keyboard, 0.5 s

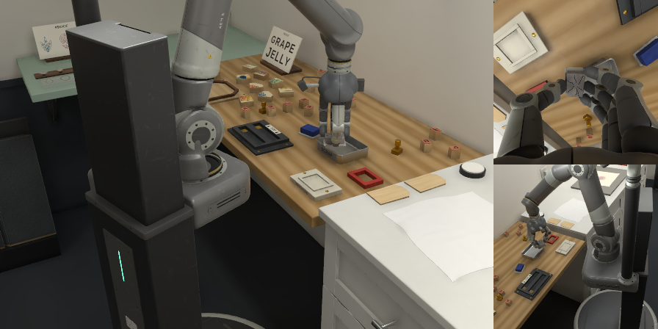R 215 632 1328, 0 100 2, 7 -2 100, 28, tips 0 -28 175, 30 24 178, 0 24 178, -30 21 178. Base. Camera 1539, -2 48 88, 100 3 0

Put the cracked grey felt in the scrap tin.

> d24 f9 w47 q20 x15
